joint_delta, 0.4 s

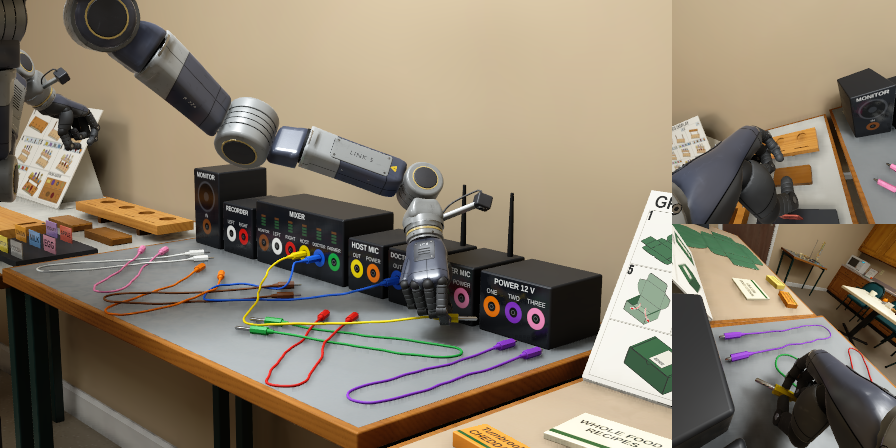R joints 18 53 56 26 -86 -71 120, 467 -583 23, 14 -17 -97, -79 -62 0, 0, tips 17 35 106, 19 57 108, 7 44 66, -10 40 59, -21 40 54. L joints 92 7 -34 120 37 -90 -20, 356 419 213, 21 -13 -97, -92 -36 -15, 12, tips 17 -28 106, 17 -66 108, 6 -43 74, -10 -40 66, -21 -39 60. Torso joints 681. Base. Camera -678 -1670 504, 63 75 -20, 76 -64 0

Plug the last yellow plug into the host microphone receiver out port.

R321435561817600441316500t504524484i505477483m500501496r499501498l500501499 L500500500500500500500501t500500500i500500500m500500501r500500499l500500499 B500500500
